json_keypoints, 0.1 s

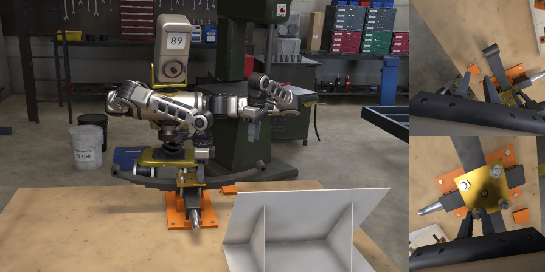R 432 136 138, 0 -1 -100, -100 4 0, 18. L 321 332 252, 0 0 -100, 82 -58 0, 30. Base. Camera 1661 92 720, -94 4 -33, 3 100 3
{"right": {"points": [431.7, 136.9, 257.5, 451.2, 135.3, 137.6, 413.1, 136.7, 137.5]}, "left": {"points": [321.1, 332.3, 371.8, 341.2, 317.6, 251.7, 300.5, 346.5, 251.8]}, "base": [0.0, 0.0, 0.000]}

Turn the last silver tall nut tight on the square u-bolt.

{"right": {"points": [433.1, 135.2, 257.5, 442.8, 133.3, 137.5, 423.0, 137.0, 137.6]}, "left": {"points": [321.2, 332.0, 371.8, 341.3, 317.4, 251.8, 300.6, 346.3, 251.8]}, "base": [0.1, 0.1, 0.000]}
